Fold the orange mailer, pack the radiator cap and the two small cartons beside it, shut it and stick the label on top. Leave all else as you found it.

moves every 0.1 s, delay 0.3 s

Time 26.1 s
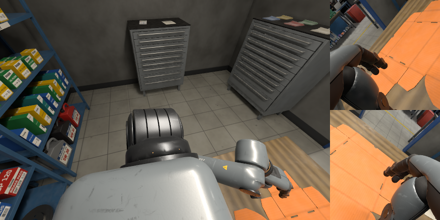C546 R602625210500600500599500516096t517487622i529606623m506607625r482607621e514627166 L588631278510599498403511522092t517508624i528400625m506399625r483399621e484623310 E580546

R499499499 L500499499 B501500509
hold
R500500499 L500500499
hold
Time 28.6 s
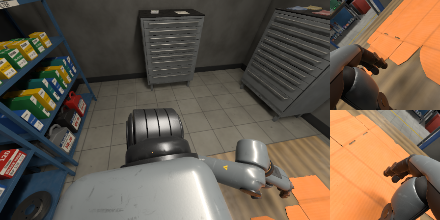C546 R602625210500600501599500516096t517487622i529606623m506607625r482607621e515627167 L588630278511599498403511521092t517508624i528400625m506399625r483399621e483623310 E580546

E498500
E484500
E458501
E426503
E395504
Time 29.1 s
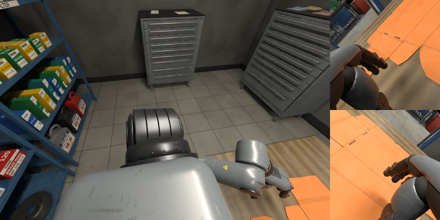C546 R602625210500600501599500516096t517487622i529606623m506607625r482607621e515627167 L588631278511599498403511521092t517508624i528400625m506399625r483399621e483623310 E580546

E370505
E354505
E346505
E348505
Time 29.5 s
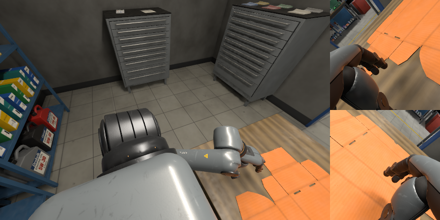C547 R604625238500600501591500542096t517487622i529606623m506607625r482607621e531627173 L573630300511599501401511495092t517508624i528400625m506399625r483399621e463622303 E565546

E361505
E382505
E411504
E445502
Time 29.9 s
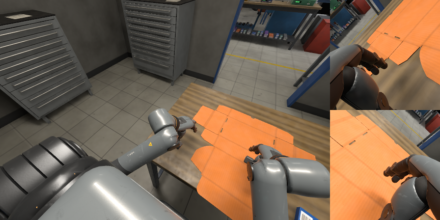C548 R578624301499600500547500588096t517487622i529606623m506607625r482607621e559626205 L515630331508599507424511436092t517508624i528400625m506399625r483399621e426622267 E527548

hold
hold
hold
hold
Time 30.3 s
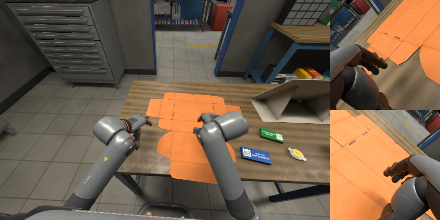C549 R540624328499600500505500600096t517487622i529606623m506607625r482607621e564626234 L471630329504599510459511410092t517508624i528400625m506399625r483399621e417622233 E502549

hold
hold
R511501517502500500500t500501501i500499501m500498500r500498500e512498510 L515499511501504499500
R523502535504499500500t500504501i500496501m500495500r500495500 L530499521503508497500
R528502543504499500500i500496501m500495500 L537499527503510497500
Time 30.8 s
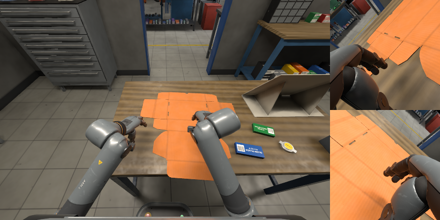C549 R537624329499600500501500600096t517487622i529606623m506607625r482607621e564626236 L467630328504599510462511408092t517508624i528400625m506399625r483399621e417622230 E500549

R528502542505500500500t500503501i500497501m500496500r500497500 L537500527503511497500
R527501540506500500500t500502501 L535499525504510496500
R526501540505499500500 L534498524504510496500
R527502541505499500500 L535498525504510496500
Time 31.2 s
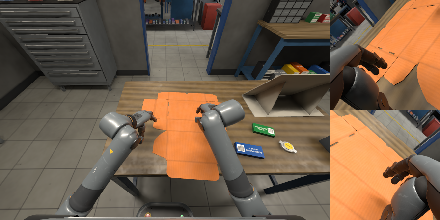C549 R546625344499600505500495600095t517491623i529602624m506602625r482602621e568625243 L480629337509599512452515414092t517508624i528400625m506399625r483399621e420623239 E500549

R528503542506500500500 L533499524503509496500
R527502542506500500500 L520500515502506497500
R526501541505499500500 L506500504
R526501540505499500500 L500499499
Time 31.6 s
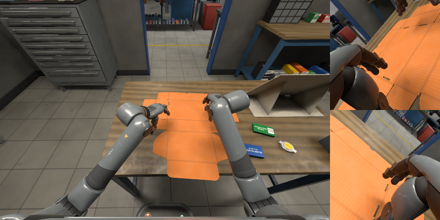C549 R558626362499599511499489599093t517492623i529601625m506601625r483602621e573622253 L496629348516597515440522423092t517508624i528400625m506399625r483399621e425623254 E500549

R527501541506500500500
R527502541506500500500
R527502541506500500500
R527502541506499499500
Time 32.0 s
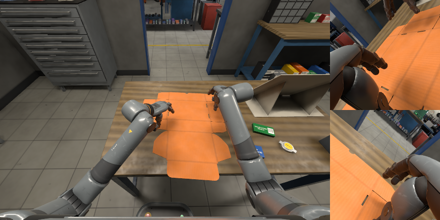C549 R570626380499598518498482598092t517492624i529601625m506601625r483602621e577618264 L499629350518597516438524426092t517508624i528400625m506399625r483399621e427622258 E500549

R527502541505499499500
R527502541505500500500
R525502538505500500500
R516501523504500500500
